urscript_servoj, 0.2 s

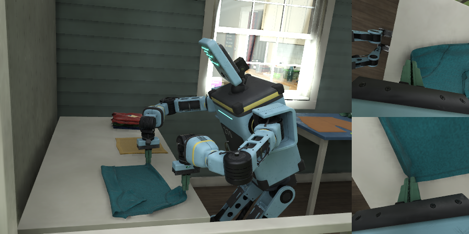R joints 102 37 -87 99 81 -88 -31, 493 -172 839, -7 0 -100, 100 6 -7, 2. L joints 100 45 -87 123 79 -90 -9, 392 175 855, -5 0 -100, 100 7 -5, 2. Torso joints 411. Base. Camera 817 1415 1514, -27 -93 -26, -96 26 8
servoj([1.7803, 0.6470, -1.5257, 1.7296, 1.4171, -1.5298, -0.5445]) # right
rq_move(250) # right
servoj([1.7488, 0.7932, -1.5170, 2.1478, 1.3775, -1.5701, -0.1537]) # left
rq_move(250) # left
set_torso([0.411])
set_base([0.000, 0.000, 0.0000])

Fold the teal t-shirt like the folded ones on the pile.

servoj([1.7910, 0.6170, -1.5137, 1.6513, 1.4758, -1.5683, -0.5953]) # right
rq_move(255) # right
servoj([1.7812, 0.7735, -1.4836, 2.0625, 1.4627, -1.6021, -0.2224]) # left
rq_move(255) # left
